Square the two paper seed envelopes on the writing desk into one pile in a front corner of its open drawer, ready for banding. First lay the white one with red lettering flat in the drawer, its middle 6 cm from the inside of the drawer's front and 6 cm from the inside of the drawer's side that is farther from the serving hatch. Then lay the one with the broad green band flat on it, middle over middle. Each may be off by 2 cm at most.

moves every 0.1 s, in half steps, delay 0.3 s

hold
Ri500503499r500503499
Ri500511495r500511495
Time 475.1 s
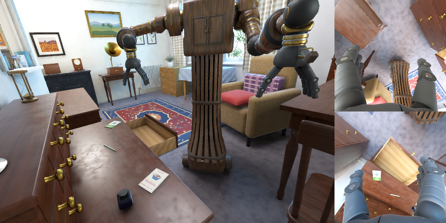C521 R446538489500600500598500479126t500425645i523574647m500574647r477574647e423461570 L595538377500600500402500521126t500576645i523426647m500426647r477426647e612500459

Ri500517491r500517491
Ri500519489r500519489
Ri500514491r500514491
Ri500512491r500512491
Ri500509493r500509493
hold
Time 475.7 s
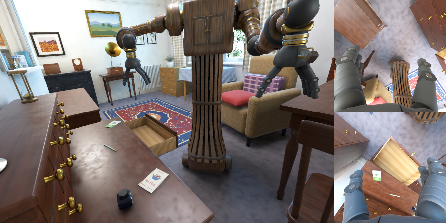C521 R446538489500600500598500479126t500425645i523588640m500574647r477588640e423461570 L595538377500600500402500521126t500576645i523426647m500426647r477426647e612500459

Rt500501500i500504497m500499500r500504497
R500498494t500509500m500491500 L496500501
R504494486t500512500m500488500 L488500505
R507494481t500511500m500489500 L484498506
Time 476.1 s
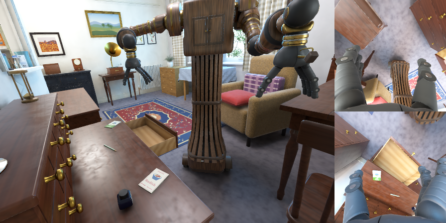C521 R446538489500600500598500479126t500424645i523601630m500574647r477601630e423461570 L595538377500600500402500521126t500576645i523426647m500426647r477426647e612500459

R508494479499500501500t500509499m500490499 L484498506
R510494478t500508499m500489499 L484500506
R515486460491502502500t500507500m500489500 L478500509
R525476426481504503500t500506500m500488500 L465498512
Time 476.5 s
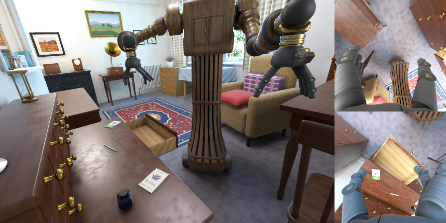C521 R447537486500600500598500479110t500435645i523603629m500562647r477603629e428478570 L592538378500600500402500521126t500576645i523426647m500426647r477426647e611501459

R534470400471506504500t500507500m500487495 L457498515
R539466385463510504500t500508500m500488492 L454500514
R541464380463512504500t500509499m500494494 L454502514
R542464382466510504500t500509499m500496494 L452500516
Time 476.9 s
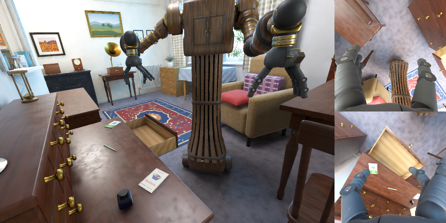C521 R450534476499600493598499478090t500442645i523603629m500550647r477603629e437499562 L587538380500600500402500521126t500576645i523426647m500426647r477426647e607501461

R539464385471510504500t500509496 L457500515
R536466387478510506500t500509492 L460500515
R536468390485510508500t500507494m500499499 L465500512
R539466385489510512500t500504502i500498502m500493498r500498502 L480498507
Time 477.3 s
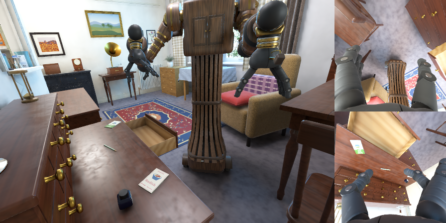C521 R459527450496595468596495471069t500451645i523603629m500538639r477603629e457519540 L577538383500600500402500521126t500576645i523426647m500426647r477426647e600501463

R542464379492512515500t500499502i500499500m500501500r500499500
R544462375492510515500t500502496m500501500
R542462376491508516500t500505497i500499500m500496499r500499500
R540464376484508515500t500500496i500503497m500502500r500503497
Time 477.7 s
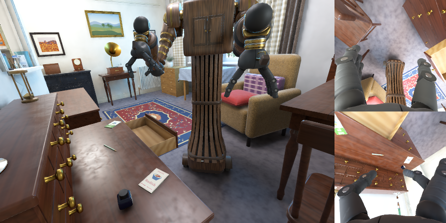C521 R467519425488590457594496465057t500460639i523603629m500535636r477603629e483523513 L569538386500600500402500521126t500576645i523426647m500426647r477426647e596501465

R538466377477508510500t500500497i500502498r500502498
R538466377477508507500
R537466379481506506500
R533468387487502504500i500505495r500505495
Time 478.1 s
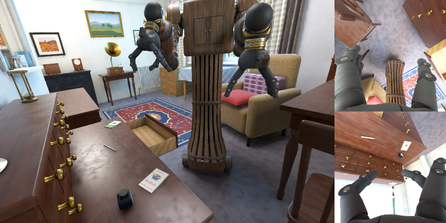C521 R476511397476585453591503458052t500463638i523598633m500533636r477598633e504513492 L570538385500600500402500521126t500576645i523426647m500426647r477426647e596501465

R530474398
R522480419
R513484443497500500500
R505492469
